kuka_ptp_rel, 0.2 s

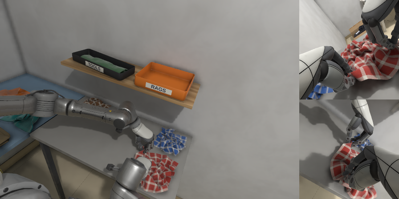R joints 22 61 -66 139 4 -81 85, 456 -230 53, 2 0 -100, 100 -3 2, 0, tips 19 49 132, 25 59 135, 6 55 133, -11 54 131. L joints 62 12 -69 81 67 -51 -9, 596 -192 55, 0 -2 -100, -10 99 -2, 0, tips 18 -45 133, 24 -60 135, 7 -60 135, -11 -54 132. Torso joints 762. Base. Camera 62 -352 752, 78 25 -57, 38 -91 13

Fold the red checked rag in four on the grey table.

R: PTP_REL {A1 2.34, A2 2.75, A3 1.04, A4 2.02, A5 5.05, A6 1.75, A7 -2.70}
L: PTP_REL {A1 -0.94, A2 2.91, A3 0.68, A4 6.28, A5 -5.52, A6 -2.43, A7 10.14}
